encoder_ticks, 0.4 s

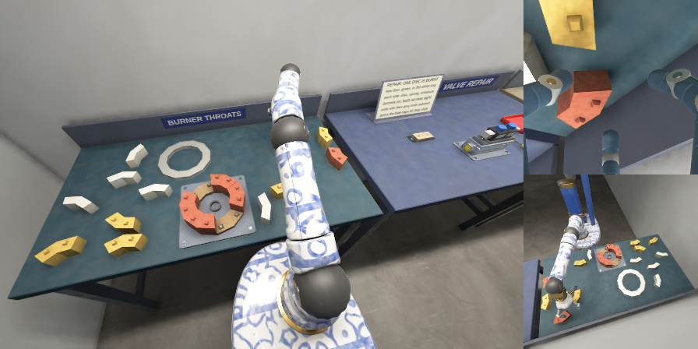R joints 0 62 -35 40 33 65 -37, 762 -137 96, 33 -8 -94, 91 28 30, 77, tips 0 -47 147, 40 23 147, -40 23 147. Torso joints 485. Base. Camera 12 137 653, 61 -14 -78, -22 -98 0
2043,2749,1647,2499,2428,2787,1624,77,0,-47,147,40,23,147,-40,23,147,485,0,0,2048

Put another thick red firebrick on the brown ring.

2040,2745,1647,2505,2428,2785,1624,77,0,-47,147,40,23,147,-40,23,147,485,34,-63,2048
